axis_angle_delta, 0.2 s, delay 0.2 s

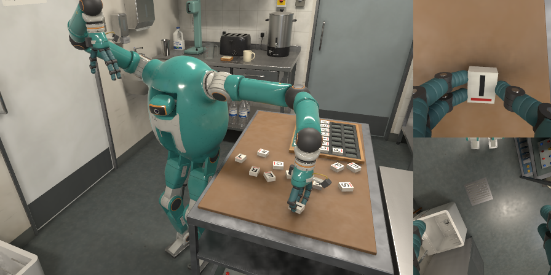R 370 -40 387, 0 0 -100, 0 100 0, 126, tips 0 -75 146, 12 74 147, -12 74 147. L 235 708 42, 1 -2 -100, 100 -4 1, 27, tips 0 22 145, 12 -22 146, -12 -22 146. Base. Camera 979 947 679, -68 -56 -47, -62 78 -2

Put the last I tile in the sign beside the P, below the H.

right position: 0.0 0.0 0.0
left position: -4.2 -0.2 3.1; rotation: 0.01 -0.01 1.00 17.0; gripper: 1.2; thumb: 0.0 -0.8 -0.3; index: 0.0 0.7 -0.2; middle: 0.0 0.6 -0.2
